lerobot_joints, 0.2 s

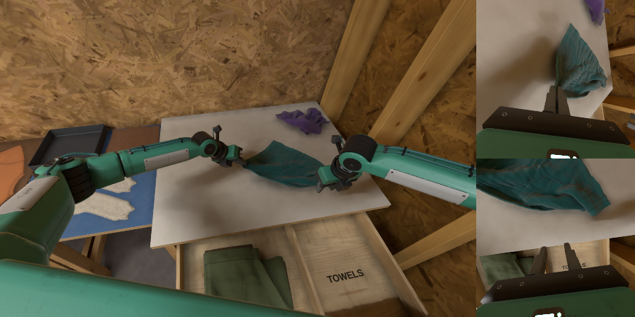R joints 70 49 -88 110 66 -75 44, 555 -214 279, 16 5 -99, 35 -94 1, 35. L joints 56 34 -79 83 76 -37 37, 682 76 209, 34 -58 -74, -18 -81 56, 3. Torso joints 787. Base. Head 9 49. Camera 134 10 866, 65 10 -76, 15 -99 0
{"right_j1.pos": 69.8, "right_j2.pos": 48.9, "right_j3.pos": -88.1, "right_j4.pos": 110.5, "right_j5.pos": 65.6, "right_j6.pos": -75.4, "right_j7.pos": 43.6, "right_grip.pos": 32, "left_j1.pos": 56.0, "left_j2.pos": 34.0, "left_j3.pos": -78.9, "left_j4.pos": 82.6, "left_j5.pos": 75.7, "left_j6.pos": -36.9, "left_j7.pos": 37.3, "left_grip.pos": 2, "t1.pos": 787.3, "forward.pos": 0.0, "left.pos": 0.0, "turn_left.pos": 0.0, "pan.pos": 8.6, "tilt.pos": 48.8}

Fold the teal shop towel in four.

{"right_j1.pos": 69.8, "right_j2.pos": 49.0, "right_j3.pos": -88.1, "right_j4.pos": 110.5, "right_j5.pos": 65.6, "right_j6.pos": -75.4, "right_j7.pos": 43.6, "right_grip.pos": 33, "left_j1.pos": 56.1, "left_j2.pos": 33.9, "left_j3.pos": -79.0, "left_j4.pos": 82.7, "left_j5.pos": 75.4, "left_j6.pos": -36.9, "left_j7.pos": 37.8, "left_grip.pos": 0, "t1.pos": 787.3, "forward.pos": 0.9, "left.pos": -1.1, "turn_left.pos": 5.9, "pan.pos": 8.5, "tilt.pos": 48.8}
